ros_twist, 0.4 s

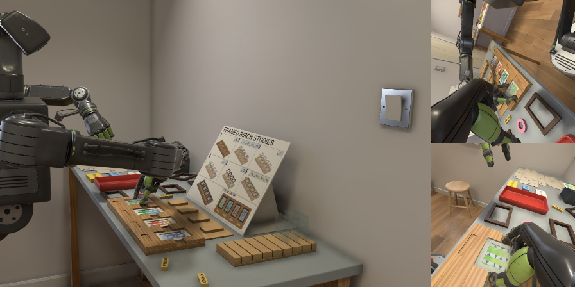R 400 176 29, -43 -1 -90, 0 100 -1, 41, tips 15 8 125, 15 84 126, 6 44 68, -10 41 61, -22 40 55. L 319 334 171, 44 -3 -90, 8 100 1, 64, tips 15 7 124, 15 -100 125, 6 -44 75, -10 -40 66, -22 -39 59. Base. Camera 19 -1223 461, 42 89 -16, 91 -42 3

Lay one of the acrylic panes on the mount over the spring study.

right_twist: {linear: {x: 0.000, y: 0.000, z: 0.000}, angular: {x: 0.00, y: 0.00, z: 0.00}}
right_gripper: {position: 0.046}
right_thumb: {thumb_x: -0.001, thumb_y: -0.016, thumb_z: 0.000}
right_index: {index_x: -0.001, index_y: 0.017, index_z: 0.000}
right_middle: {middle_x: 0.000, middle_y: 0.000, middle_z: 0.000}
right_ring: {ring_x: 0.000, ring_y: 0.000, ring_z: 0.000}
right_little: {little_x: 0.000, little_y: 0.000, little_z: 0.000}
left_twist: {linear: {x: 0.000, y: 0.000, z: 0.000}, angular: {x: 0.00, y: 0.00, z: 0.00}}
left_gripper: {position: 0.063}
left_thumb: {thumb_x: 0.000, thumb_y: 0.000, thumb_z: 0.000}
left_index: {index_x: 0.000, index_y: 0.000, index_z: 0.000}
left_middle: {middle_x: 0.000, middle_y: 0.000, middle_z: 0.000}
left_ring: {ring_x: 0.000, ring_y: 0.000, ring_z: 0.000}
left_little: {little_x: 0.000, little_y: 0.000, little_z: 0.000}
cmd_vel: {linear: {x: 0.000, y: 0.000}, angular: {z: 0.000}}
